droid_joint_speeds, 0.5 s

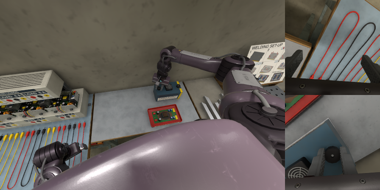R joints 63 53 -79 81 -77 -12 158, 488 -320 117, -3 3 -100, 69 73 0, 27. L joints -40 11 2 137 11 -91 5, 278 289 132, 10 15 -98, -18 97 13, 110. Torso joints 873. Base. Camera 117 -29 749, 49 -21 -85, -39 -92 0

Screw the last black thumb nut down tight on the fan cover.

[0.00, 0.00, 0.00, 0.00, 0.00, 0.00, 0.01, 0.61, 0.00, 0.00, 0.00, 0.00, 0.00, 0.00, 0.00, 0.00, 0.000, 0.000, 0.000, 0.000]
